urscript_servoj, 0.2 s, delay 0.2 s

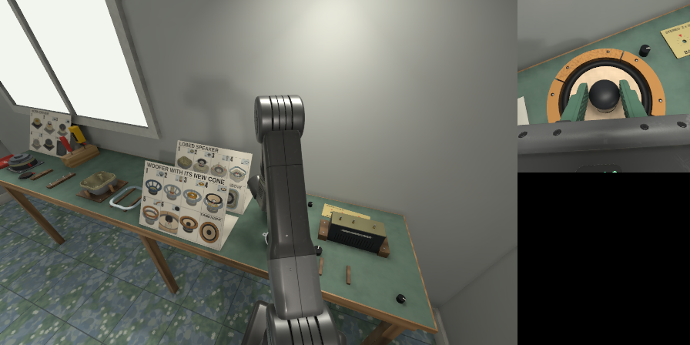R joints -27 51 104 -108 34 -34, 622 172 114, 69 -25 -68, -34 -94 1, 41. Torso joints 500. Base. Camera -86 31 758, 76 27 -59, 34 -94 0
servoj([-0.4657, 0.8943, 1.8134, -1.8792, 0.5915, -0.5852])
rq_move(159)
set_torso([0.500])
set_base([0.000, 0.000, 0.0000])

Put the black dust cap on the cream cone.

servoj([-0.4598, 0.9131, 1.8137, -1.9230, 0.5990, -0.5400])
rq_move(182)
